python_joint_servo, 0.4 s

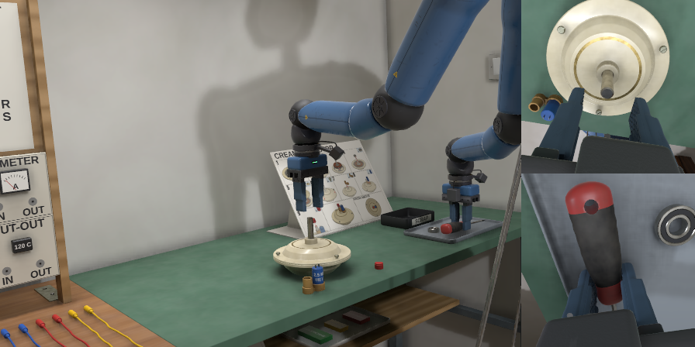R joints 53 1 79 0 -81 -123, 290 -497 28, 0 0 -100, 94 -34 0, 27. L joints -28 30 63 0 -94 9, 551 -38 168, 0 0 -100, -33 -95 0, 47. Torso joints 838. Base. Camera -78 1168 438, 53 -84 -14, -85 -53 -6
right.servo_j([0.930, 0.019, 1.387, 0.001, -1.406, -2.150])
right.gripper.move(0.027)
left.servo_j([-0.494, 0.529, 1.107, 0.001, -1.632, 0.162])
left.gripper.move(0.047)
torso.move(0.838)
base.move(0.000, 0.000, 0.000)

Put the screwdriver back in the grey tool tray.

right.servo_j([0.928, 0.023, 1.353, 0.000, -1.370, -2.147])
right.gripper.move(0.041)
left.servo_j([-0.494, 0.530, 1.105, 0.001, -1.632, 0.162])
